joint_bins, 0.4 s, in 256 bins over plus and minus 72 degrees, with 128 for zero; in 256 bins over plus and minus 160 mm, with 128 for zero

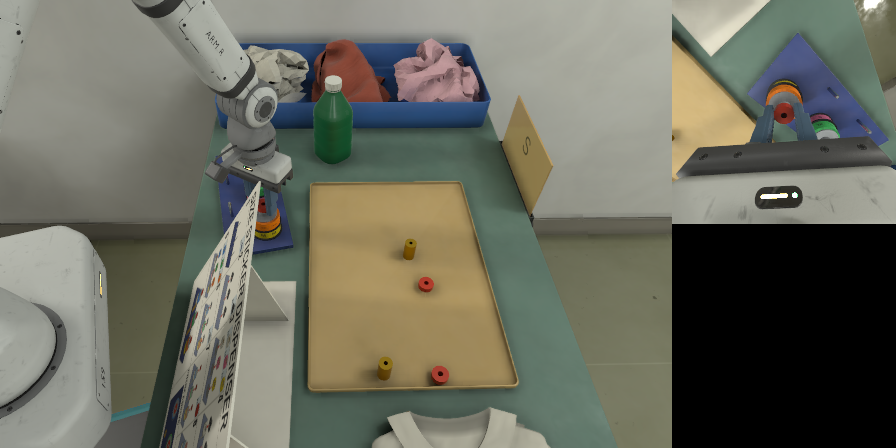R joints -30 34 121 0 25 168, 446 224 79, 0 0 -100, -68 74 0, 26. Torso joints 489. Base. Camera 365 -398 720, 22 62 -75, 95 -32 1

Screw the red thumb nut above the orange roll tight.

128 128 128 128 128 128 85 128 128 128 128
